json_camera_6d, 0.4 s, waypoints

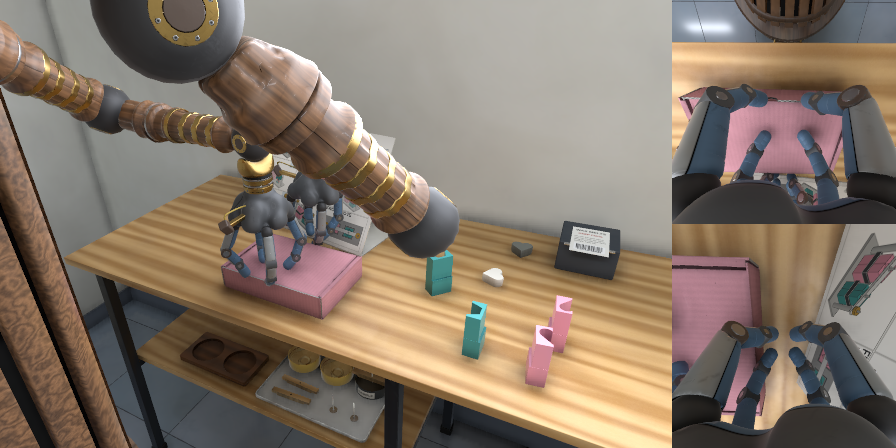R -57 26 1177, -8 86 51, 96 -8 28, 29, tips 0 -25 179, 24 0 179, 0 24 179, -28 0 180. L -148 91 1024, 3 89 45, -96 15 -25, 70, tips 0 46 178, 46 2 179, 0 -43 178, -43 1 178. Base. Camera 1425, -4 -88 -47
{"right": {"position": [-0.057, 0.026, 1.177], "rotation": [-0.285, -0.510, 0.812, 0.955, -0.082, 0.284], "gripper": 0.029, "thumb": [0.000, -0.025, 0.179], "index": [0.024, 0.000, 0.179], "middle": [0.000, 0.024, 0.179], "ring": [-0.028, 0.000, 0.180]}, "left": {"position": [-0.148, 0.091, 1.024], "rotation": [0.290, 0.419, -0.860, -0.956, 0.154, -0.248], "gripper": 0.070, "thumb": [0.000, 0.046, 0.178], "index": [0.046, 0.002, 0.179], "middle": [0.000, -0.043, 0.178], "ring": [-0.043, 0.001, 0.178]}, "base": [0.000, 0.000, 0.000]}

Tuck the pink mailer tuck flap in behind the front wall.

{"right": {"position": [-0.058, 0.026, 1.177], "rotation": [-0.283, -0.523, 0.804, 0.956, -0.083, 0.282], "gripper": 0.029, "thumb": [0.000, -0.024, 0.178], "index": [0.025, 0.000, 0.179], "middle": [0.000, 0.024, 0.179], "ring": [-0.031, -0.001, 0.181]}, "left": {"position": [-0.149, 0.090, 1.023], "rotation": [0.289, 0.415, -0.863, -0.957, 0.147, -0.250], "gripper": 0.069, "thumb": [0.000, 0.046, 0.178], "index": [0.046, 0.003, 0.179], "middle": [0.001, -0.043, 0.178], "ring": [-0.044, 0.001, 0.179]}, "base": [0.000, 0.000, 0.000]}
